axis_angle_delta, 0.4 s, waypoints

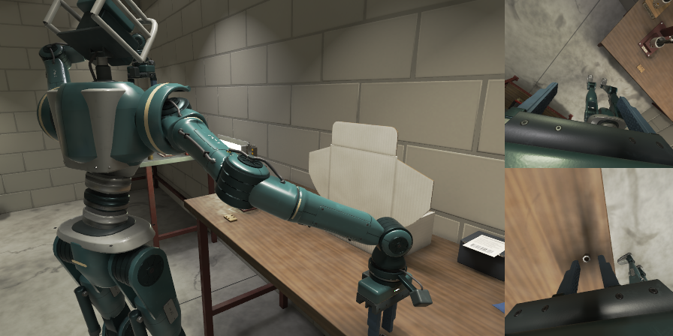R 36 -744 27, 0 1 -100, -87 50 1, 34. L 389 243 489, 0 0 -100, 0 -100 0, 110. Base. Camera -564 -776 516, 85 46 -25, 47 -88 -2

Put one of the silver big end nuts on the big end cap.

right position: 0.0 -0.5 -0.3; rotation: 0.02 0.00 1.00 6.6
left position: 0.0 0.0 0.0
base: 0.0 0.0 0.0
